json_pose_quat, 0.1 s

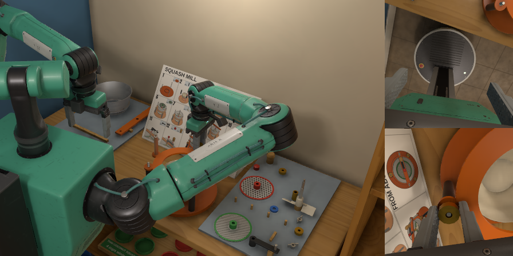R 584 -203 134, 0 2 -100, -99 15 0, 28. L 285 18 327, 1 0 -100, 0 -100 0, 110. Base. Camera -575 -683 1108, 74 33 -58, 42 -91 3
{"right": {"position": [0.584, -0.203, 0.134], "rotation": [0.004, -0.651, 0.759, 0.006], "gripper": 0.028}, "left": {"position": [0.285, 0.018, 0.327], "rotation": [0.001, 1.000, 0.000, 0.003], "gripper": 0.110}, "base": [0.000, 0.000, 0.000]}

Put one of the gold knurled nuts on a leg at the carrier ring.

{"right": {"position": [0.583, -0.202, 0.134], "rotation": [0.000, -0.566, 0.824, 0.009], "gripper": 0.041}, "left": {"position": [0.285, 0.019, 0.328], "rotation": [0.002, 1.000, 0.000, 0.004]}}
